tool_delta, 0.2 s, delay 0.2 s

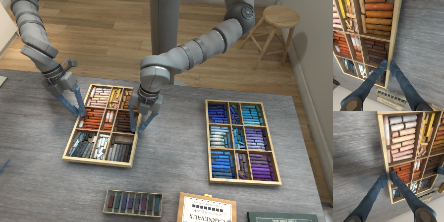R -317 675 424, 23 93 -27, 97 -25 -4, 8. L -94 675 361, -28 93 -23, 96 24 -16, 8. Camera 720, 1 84 54, 100 -2 0

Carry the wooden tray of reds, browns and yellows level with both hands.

R496504484499500500493 L496495484501500501492
